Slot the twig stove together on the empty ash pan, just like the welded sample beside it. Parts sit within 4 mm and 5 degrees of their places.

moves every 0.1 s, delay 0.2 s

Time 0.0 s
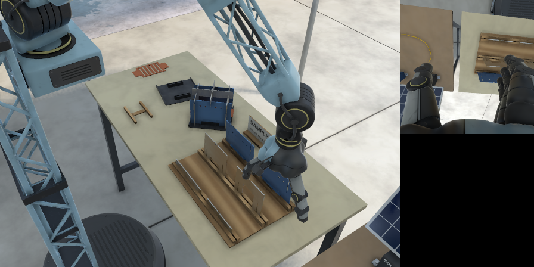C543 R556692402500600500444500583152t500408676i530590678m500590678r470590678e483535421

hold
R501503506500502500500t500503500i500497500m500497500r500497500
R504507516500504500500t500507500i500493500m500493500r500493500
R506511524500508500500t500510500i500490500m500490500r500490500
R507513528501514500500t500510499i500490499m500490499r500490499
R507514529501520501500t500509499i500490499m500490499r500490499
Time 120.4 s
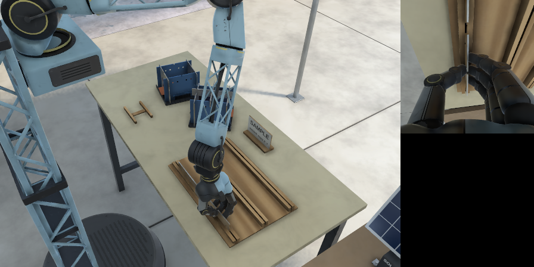C543 R520762437514599501586487549000t500489675i530507678m500508678r470510678e521591489

R500502499502500501500
hold
hold
Rt500518492i500489495m500488495r500489495
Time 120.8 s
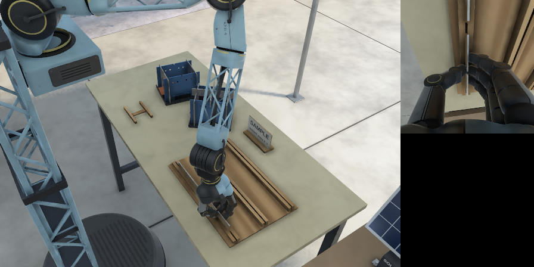C543 R520763437513599503586487549000t500489675i530507678m500508678r470510678e521591484

R500500500t500506498i500496499m500496499r500496499
Rt500499500i500501500m500501500r500501500
R500500500
Ri500500499m500500499
R500498500t500499499i500500499m500500499r500500499
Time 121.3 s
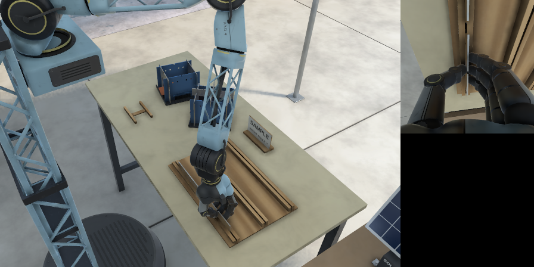C543 R520763437513599504586487549000t500488676i530509679m500510679r470512679e521591484

R499489500t500497499i500502499m500502499r500502499
R499477502t500493500i500509500m500508500r500507500
R497463511t500488500i500512500m500511500r500510500
R493455523501500501500i500511500m500510500r500509500
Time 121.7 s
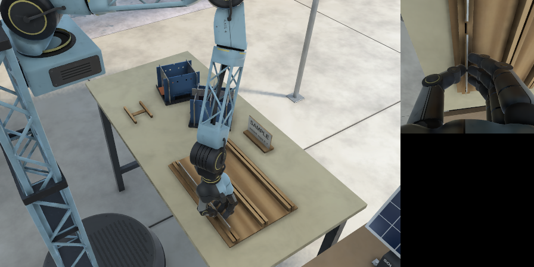C543 R520760437513599504586487549003t500485675i530510678m500511678r470513678e521589484

R488454538t500494500i500507500m500506500e488452531
R485459548e485456542
R483465556500501501500
R481471559500502501500
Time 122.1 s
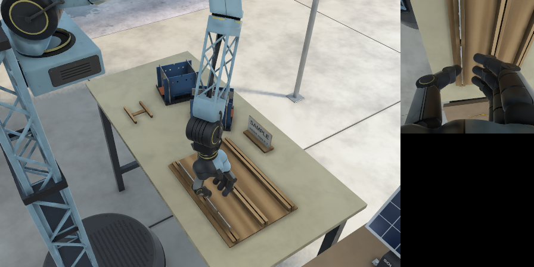C543 R516742448513599504586487549024t500475675i530522678m500522678r470523678e518571491

R480477561500502501500
R480483562500501502500e478477549
R480488564500501502500e476482551
R480491564500501501500e474485550
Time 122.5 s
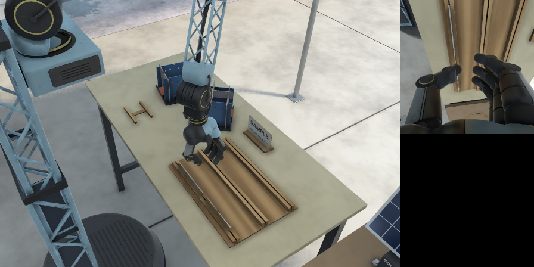C543 R508730473512599504588488547024t500475675i530523678m500523678r470523678e509556511

R479493564500502501500e471487549
R479494564
R479497564501501501500
R479498564501501501500
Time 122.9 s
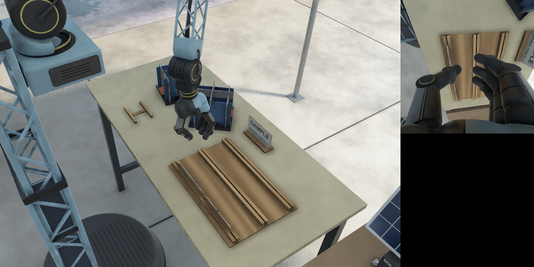C543 R499727500511599503589489545024t500475675i530523678m500523678r470523678e498549534

R480499564500502501500
R479499564e465492538
R479499565500501501500e465493534
R479500565501501501500e466494531
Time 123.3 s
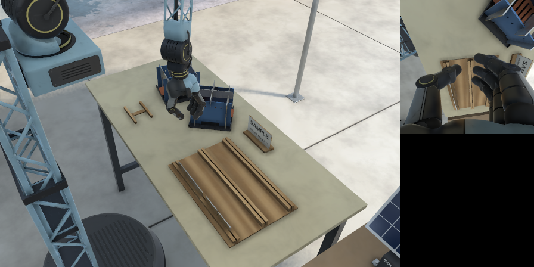C543 R491726528510600503590490542024t500475675i530523678m500523678r470523678e484545551

R480500564501502501500
R480500563
R479500564500501501500
R479500564500501501500
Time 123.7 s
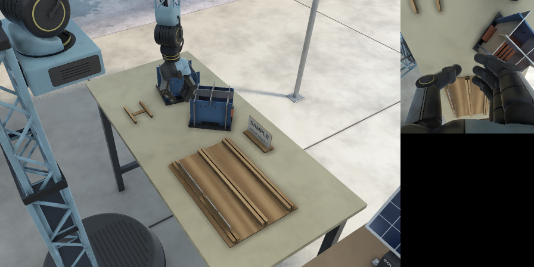C543 R482726555508600503591491540024t500475675i530523678m500523678r470523678e469543565

R480499564501502501500
R480499564
R480500564500501500500
R480501563500501500500
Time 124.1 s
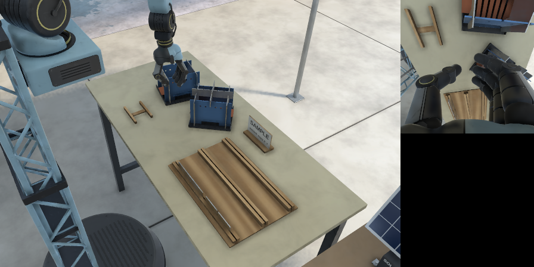C543 R473726583507600503592492538024t500475675i530523678m500523678r470523678e457542574

R479504562
R481508558
R487515541
R493520522
